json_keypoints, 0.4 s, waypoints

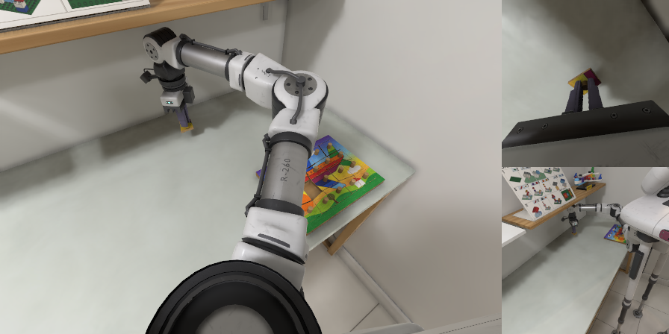R 822 93 64, 0 0 -100, 97 -26 1, 11. Base. Camera 245 -13 507, 62 -11 -77, -18 -98 0
{"arm": {"points": [821.5, 93.0, 183.9, 807.2, 96.6, 63.8, 836.9, 88.7, 64.0]}, "base": [0.0, 0.0, 0.000]}

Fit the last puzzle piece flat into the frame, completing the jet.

{"arm": {"points": [712.1, -31.3, 191.5, 702.8, -29.4, 71.5, 722.5, -32.9, 71.6]}}
